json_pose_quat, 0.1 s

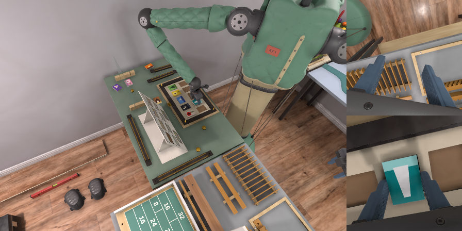R 154 -382 28, -10 15 -98, 61 79 6, 49. L 504 409 333, 0 0 -100, 92 39 0, 58. Base. Camera 1115 -153 1267, -51 -23 -83, -41 91 1
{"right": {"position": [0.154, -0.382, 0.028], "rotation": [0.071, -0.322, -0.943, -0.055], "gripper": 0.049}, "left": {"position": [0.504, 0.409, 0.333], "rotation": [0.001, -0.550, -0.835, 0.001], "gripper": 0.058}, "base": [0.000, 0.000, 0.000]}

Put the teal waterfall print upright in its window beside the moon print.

{"right": {"position": [0.157, -0.381, 0.025], "rotation": [0.100, -0.324, -0.940, -0.038], "gripper": 0.044}, "left": {"position": [0.503, 0.409, 0.333]}}
